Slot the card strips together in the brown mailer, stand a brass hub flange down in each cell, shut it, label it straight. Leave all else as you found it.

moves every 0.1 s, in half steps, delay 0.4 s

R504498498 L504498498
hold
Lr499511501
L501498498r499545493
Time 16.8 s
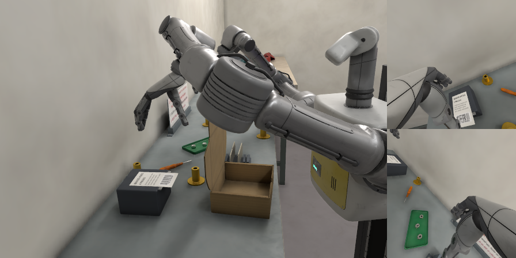C520 R512574573500600500400500494104t509490633i525612635m507613635r489613631e594583605 L474571460500600500600500506104t509510633i525388635m506387635r489387631e516534377

Li501500500r500563468
R501498498 Lr501553444
Lr502524450
hold
Lr500500492
Lr500500498
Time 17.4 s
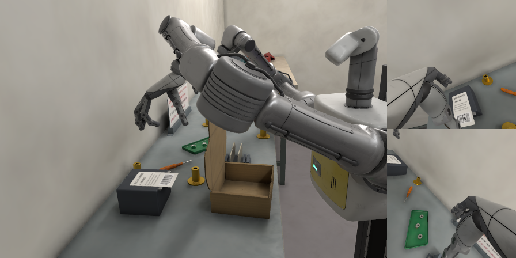C520 R512574573500600500400500494104t509490633i525612635m507613635r489613631e594584605 L474571460500600500600500506104t509510633i525388635m506387635r487444612e516534377

hold
Rr500489501
Rr499455493
Ri501500500r499437468
Rr500447443
Rr500476450
hold
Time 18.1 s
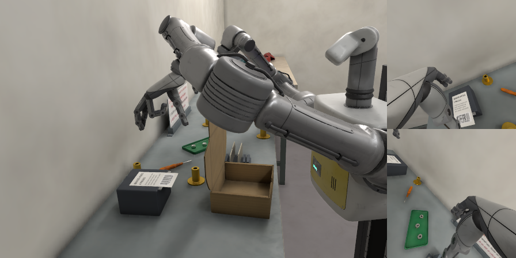C520 R512574573500600500400500494104t509490633i525612635m507613635r489611632e594583605 L474571460500600500600500506104t509510633i526388635m506387635r489457572e516534377

Rr501500492
Rt500502501i500499500 Lt500498501i500501500
Rt501506501i500496501m500496500r501500499 L502498504t501494501i500504501m500504500
Rt501509501i500493500m500493500 L501494513t501491501i500507501m500507500
Rt502510500i500491500m500490500 L501490532t502490500i500510500m500510500
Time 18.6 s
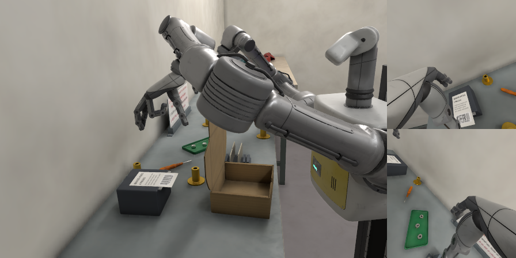C520 R512574573500600500400500494104t509490633i526612635m507613635r488543574e594583605 L474571460500600500600500506104t509510633i526388635m506387635r489457572e516534377

Rt501507500i500490500m500489500 L500484552t501493500i500511500m500511500
Ri500490500m500489500 L498482565i500509499m500511500
Rt500502499i500489500m500489500 L499482568t500498499i500509500m500511500
Rt501506500i500489500m500489500 L499484554t501494500i500510500m500511500
Rt501509500i500489500m500489500 L499488535t501491500i500511500m500511500
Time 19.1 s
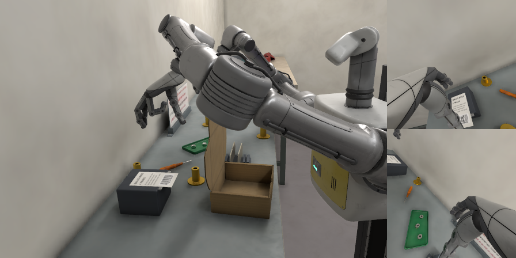C520 R512574573500600500400500494090t510499635i526604636m506606635r489543572e594583605 L474570464500600500600500506090t510501635i526396636m506394635r489457572e516533380

Rt502510500i500489500m500489500 L502494516t502490500i500511500m500511500
Rt502510500i500489500m500489500 L502496504t502490500i500511500m500511500
Rt502510500i500489500m500490500 Lt502490500i500511500m500511500
Rt502510500i500494500m500495500 Lt502490500i500511500m500510500
Rt502510500i500496500m500495500 Lt502490500i500511500m500510500
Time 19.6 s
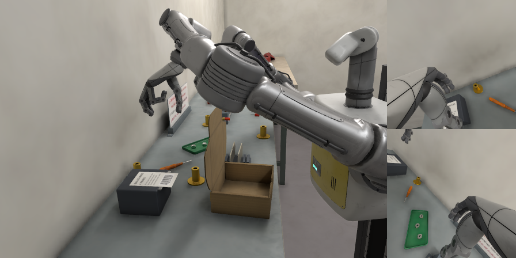C520 R512574574500600500400500494064t511507634i526587636m506588635r489543572e594583605 L473567479501600499600499506064t511493634i526412636m506412635r489457572e517531396

Rt500500499m500499500 Lt502490500i500506500m500505500
R504496498t500506499i499494499m500494499r500500499 Lt502489500i500505500m500505500
R505494496t500501500i500499500m500498500r500501500 L505496496i500501500m500501500
Rt501504501r500501500 Lt500494498i499506498m500505498r500500498
Rt500503500r500500501 Lt500501500i500501500m500502500r500500499
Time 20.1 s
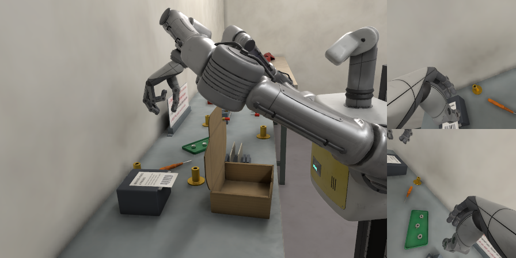C520 R512574573500600500400500494035t514523634i526574636m506575635r489543572e594583605 L473566480500600500600500506032t514477634i526430636m506429635r489457572e517531397

Rt500507499i500497499m500497499r500500499 L502498497t500498500
Rt500502500i500501500m500501500r500499500
Ri500501500 Lt500499500i500501500m500501500 B499500499
Lt501490497i499506498m500506498r500500499 B492499493
Lt500500501i500500499m501500500r500500501 B480498480
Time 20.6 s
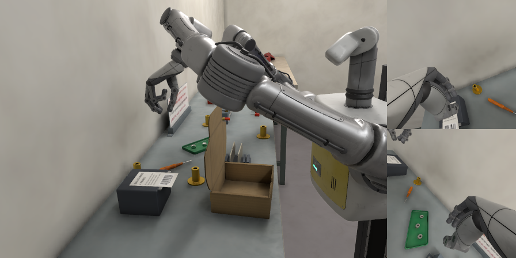C520 R513574573500600500400500494029t515527634i526572636m506572635r489544571e594583605 L473566480500600500600500506014t516466633i525437635m506435634r489457571e517531397

Lt500499500i500500499m501500500 B466498466
Lt499503502i500497501m500497501 B453498454
B445497447
Li500499501 B440497442
R499498494 B440498441
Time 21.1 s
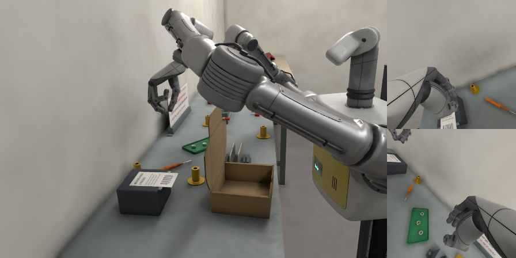C520 R518574576501600500400501496027t515529634i526572635m506572635r489543571e602583607 L476567484501600500600499504006t517460633i525438634m507438634r489457571e519531400

B443498444
B450498451
B461498461
B474498474
B488499488
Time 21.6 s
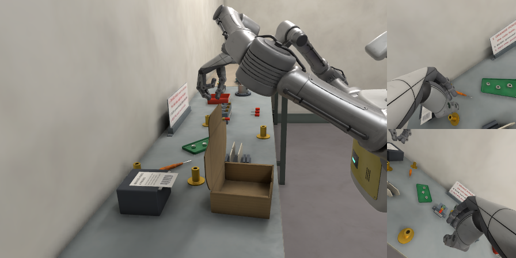C520 R576574595500600500401500516027t515529634i526572635m506572635r489543571e662583608 L516566513500600500599500484012t516464635i525435635m507435635r489457572e540531422

hold
hold
hold
hold
hold
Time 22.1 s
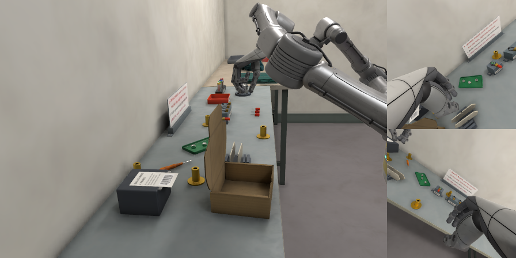C520 R613574601500600500404500528027t515529634i526572635m506572635r489543571e699583603 L543566527500600500596500472012t516464635i525435635m507435635r489457572e555531434

hold
hold
hold
hold
hold
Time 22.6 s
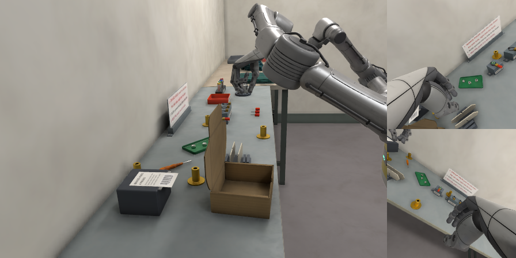C520 R612574601500600500404500528027t515529634i526572635m506572635r489543571e699583603 L542566527500600500596500472012t516464635i525435635m507435635r489457572e555531434

L504498498
L506500502505498496500
L512504508512496493500e497504501
L518506512518494488500e498502496
L527504517524494482500e495504497
